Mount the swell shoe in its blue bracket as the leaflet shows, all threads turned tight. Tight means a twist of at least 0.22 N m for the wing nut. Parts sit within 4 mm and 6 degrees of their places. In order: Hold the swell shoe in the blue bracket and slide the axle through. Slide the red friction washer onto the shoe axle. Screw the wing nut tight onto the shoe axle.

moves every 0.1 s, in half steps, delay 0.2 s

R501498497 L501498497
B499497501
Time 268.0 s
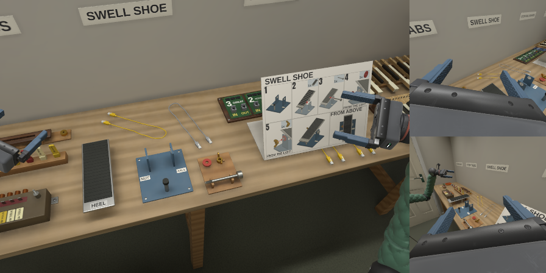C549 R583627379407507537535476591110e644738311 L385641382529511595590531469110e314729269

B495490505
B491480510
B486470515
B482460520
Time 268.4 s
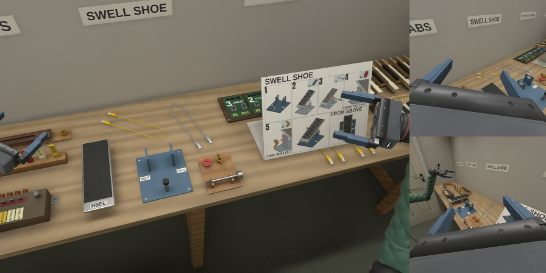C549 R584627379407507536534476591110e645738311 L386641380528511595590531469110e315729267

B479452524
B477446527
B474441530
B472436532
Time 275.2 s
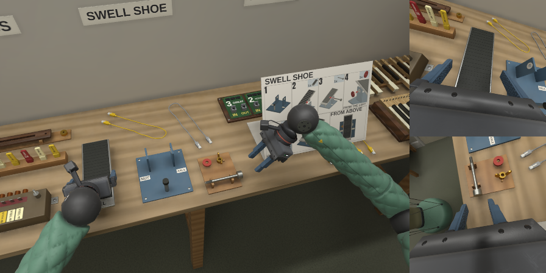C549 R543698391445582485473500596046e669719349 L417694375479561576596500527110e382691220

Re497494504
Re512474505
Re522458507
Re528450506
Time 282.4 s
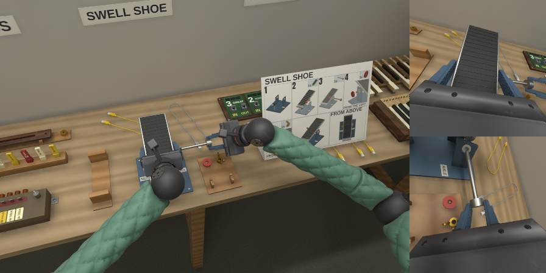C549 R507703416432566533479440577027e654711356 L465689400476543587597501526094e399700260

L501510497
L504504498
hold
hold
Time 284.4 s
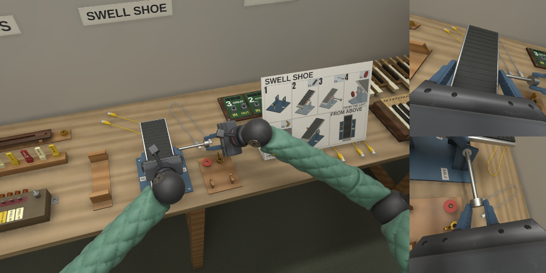C549 R504703415432566533479440577027e652711356 L465695400476544587596501526094e400703259

R493496495
R491494496
R491494496 L503494496
R490494494
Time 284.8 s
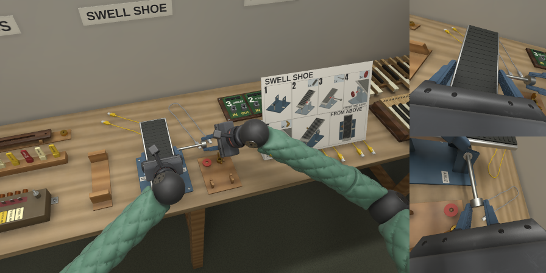C549 R502703414432566533479440577027e651711356 L465694400476543587596501526094e400703259

R492496493
R490496494
R491496496
R491494496
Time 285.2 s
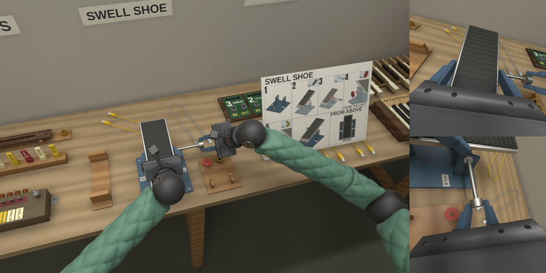C549 R500703414432566533479440577027e649711357 L465695399476543587596501526094e400703259

R493494495
R493496495
R493496495
R493496495
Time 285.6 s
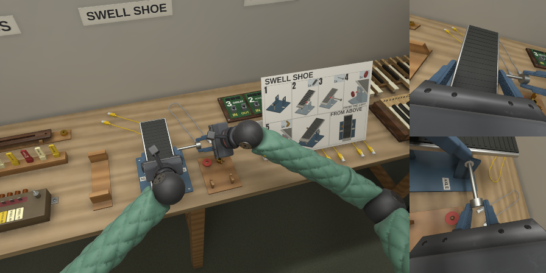C549 R497703413432566533479440577027e647711357 L465695399476543587596501526094e400703259

R491496496
R504496498 L503494496
hold
hold
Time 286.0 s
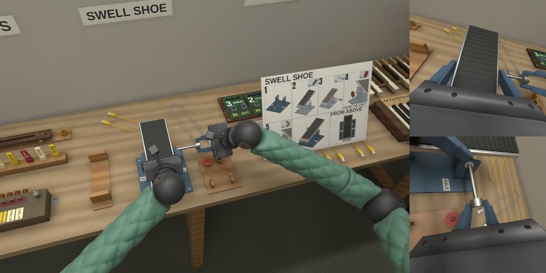C549 R497703413433566533479440577027e646710357 L465695399475543587596501527094e400703259

hold
hold
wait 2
L502492499501498502500
R502496499
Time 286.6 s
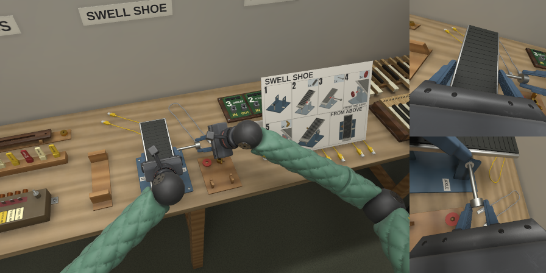C549 R497703413432566533479440577027e646711357 L465695399476543587597501526094e399703258

R499496498
R498496496 L501492497500500500500
R495496496
R493496495
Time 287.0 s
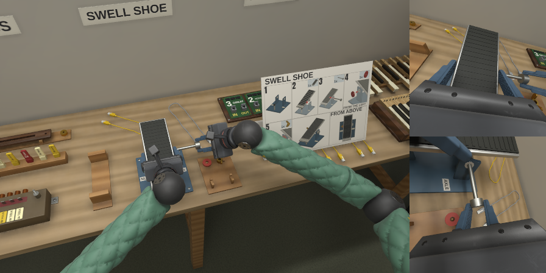C549 R497703413432566533479440577027e646711357 L465695399475543587596501527094e400703259

R491496496 L504492498
R501496497 L501494497
hold
hold
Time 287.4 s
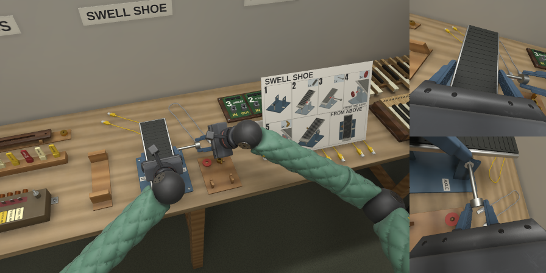C549 R497703413432566533479440577027e646711357 L465695400476544587596501527094e400703259

R501496497
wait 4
R501496497498500501500 L501492497
hold
R498496496
R495496496
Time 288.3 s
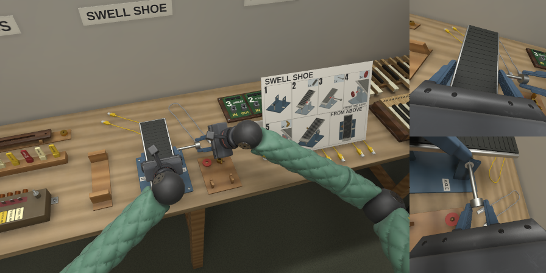C549 R497703413432566533479440577027e646711357 L465695399476543587596501526094e400703259

R493496495
R491496496
R501496497 L501494497
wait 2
R501496497
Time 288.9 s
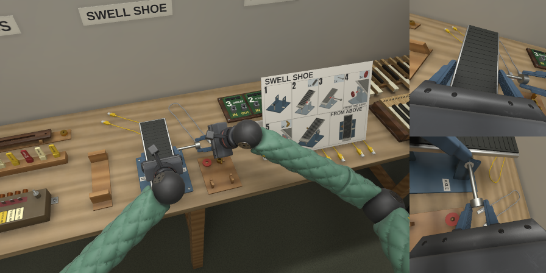C549 R497703413432566533479441578027e646711357 L465695399476543587596501527094e400703259

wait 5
R501496497501498502500 L501492497
hold
R498496496
R493496495 L502492495
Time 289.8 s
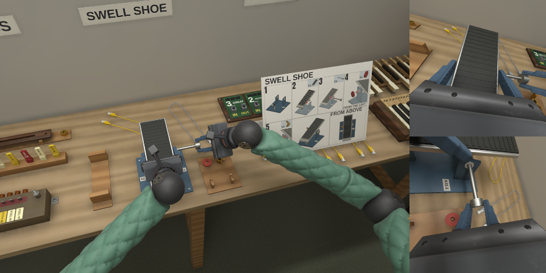C549 R497703413432565532479440577027e646711357 L465695399476544587596501526094e400703259

hold
R503496496 L503494496
hold
hold
hold
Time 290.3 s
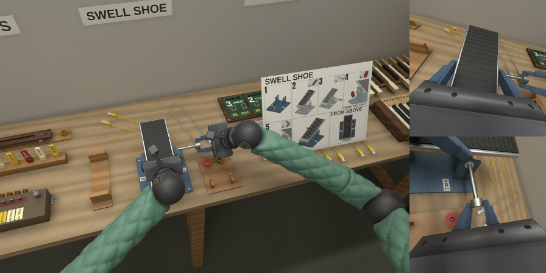C549 R497703413432565532479440577027e646711357 L465695399476543587596501527094e400703259

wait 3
R501494497500500500500 L501492497
hold
hold
R499496498
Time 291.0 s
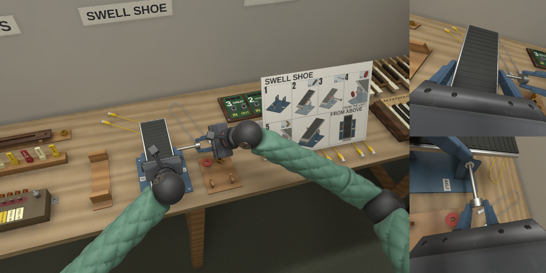C549 R497703413432565532479440577027e646711357 L465695399476543587596501527094e400703259

R496496497
R494496497
R493496495
R501496497 L501494497
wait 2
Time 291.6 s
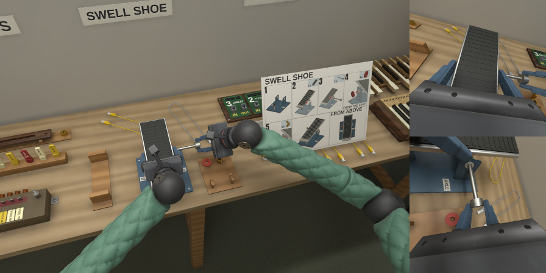C549 R497703413432566532479440577027e646711357 L465695399475544587596501527094e400703259

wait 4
R501496497
hold
L501492497
hold
R496496497
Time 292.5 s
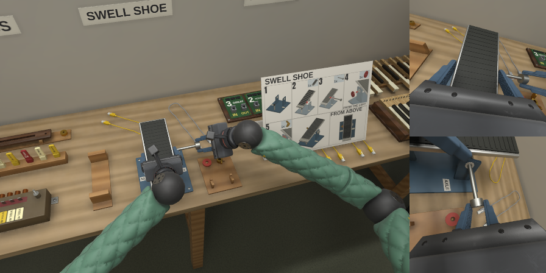C549 R497703413432566532479440577027e646711357 L465695399476544587596501527094e400703259

R494496497
R491496496
R490496494
R501496497
hold
L501494497
R501496497
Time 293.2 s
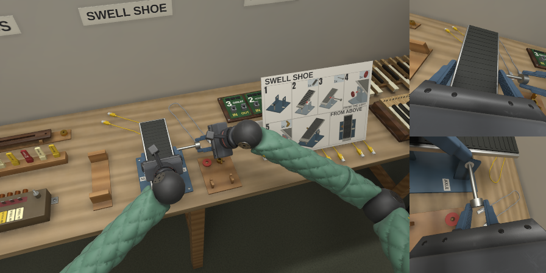C549 R497703413432566532479440577027e646711357 L465695399476544587596501527094e400703259

hold
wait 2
R501496497500502500500 L501494497
hold
hold
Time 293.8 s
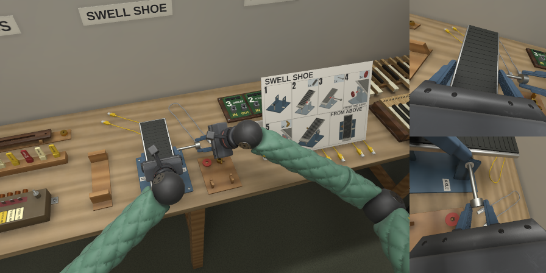C549 R497703413432566532479440577027e646711357 L465695399476543587596501526094e400703259

R497496499
R494496497
R491496496
hold
R502496499
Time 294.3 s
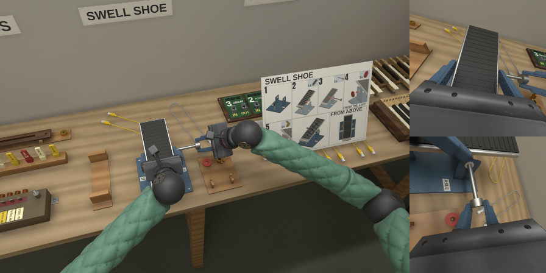C549 R497703413432566533479440578027e646711357 L465695399475543587596501527094e400703259

hold
hold
hold
hold
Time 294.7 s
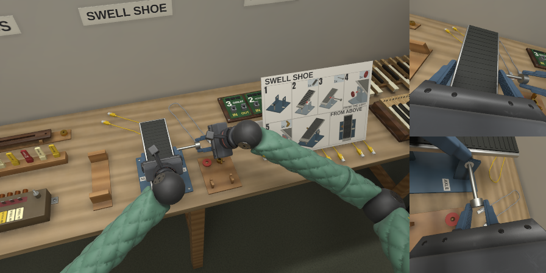C549 R497703413432566533479440578027e646711357 L465695399476543587596501527094e400703259

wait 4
R501494497 L501492497
R498494496
R495494494
R492496493
L502492499502500504500
R501496497 L503494496501500502500
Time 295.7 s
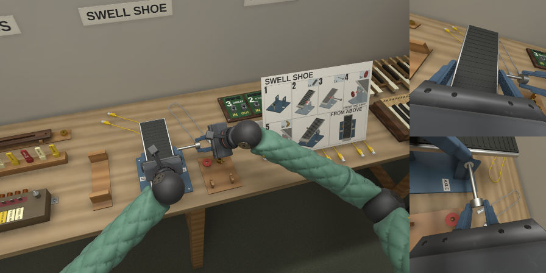C549 R497703413433566533480440578027e646710357 L465695399476544587596500527094e400703259

hold
hold
R501496497
R501496497500500500500
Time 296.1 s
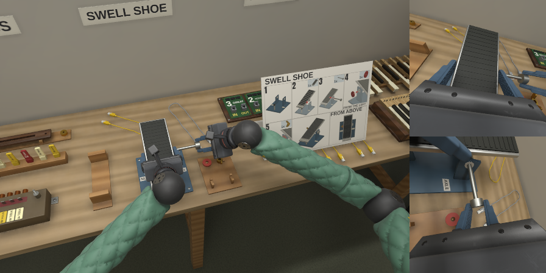C549 R497703413432566533480440578027e646710357 L465695399476543587596501527094e400703259

hold
hold
L501492497
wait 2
L501490497
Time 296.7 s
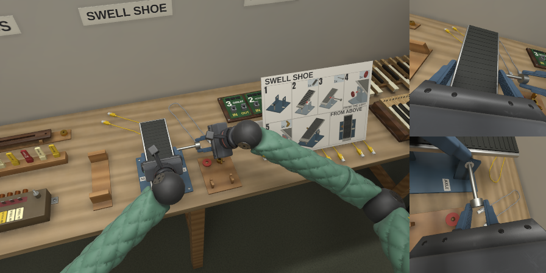C549 R497703413433566533480441578027e646710357 L465695399476543587596501526094e400703259

R499496498
hold
R498496496
R497496495
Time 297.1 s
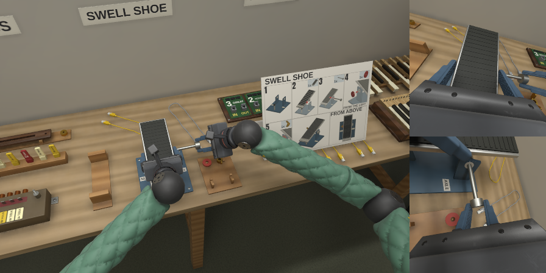C549 R497703413432566533479441578027e646710357 L465695399476544586596500527094e400703259

R495496496
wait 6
R498496496
R501496497
hold
R504498498
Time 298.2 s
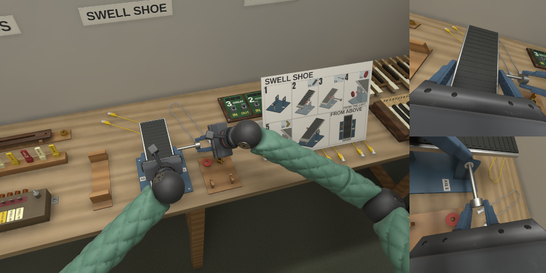C549 R497702413433566533480441578027e646710357 L465694399476544586596501527094e400703259

hold
L501492497
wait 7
R499496498
R498496496
R496496497
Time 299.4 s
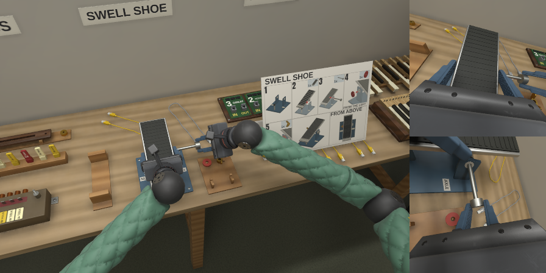C549 R497703413432566533480441578027e646710357 L465694399476544587596501527094e400703259

R495496496 L504492498
R493496495
hold
hold
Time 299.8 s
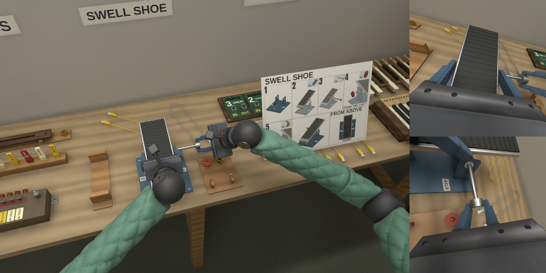C549 R497703413433566533479441578027e646710357 L465694399475544586596501527094e400703259

hold
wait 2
R498496496
R491494496 L503492496502500499500
R480494492502498499500
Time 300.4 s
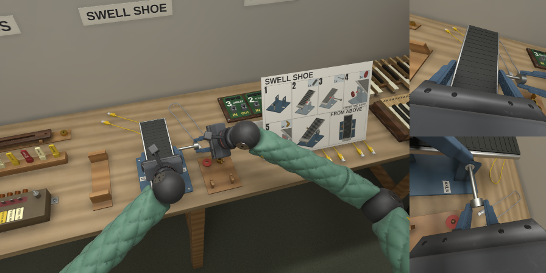C549 R496703413432566533480441578027e645710357 L465694399475544587596501527094e400703259

R472496490
R467496488
R464496487
R464494487
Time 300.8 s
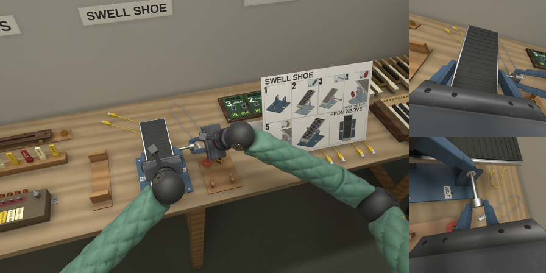C549 R491703412433566533479440577027e641710358 L465694399476544587596500527094e400703259

R464496487
R467496488
R469496489
R479494490
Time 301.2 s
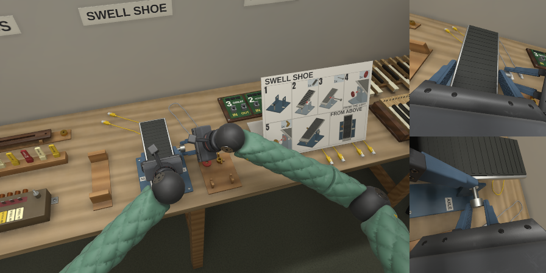C549 R483703409433566533479440577027e635709359 L465694399476544587596501527094e400703259

R486496494
R490496494
R493496495
hold
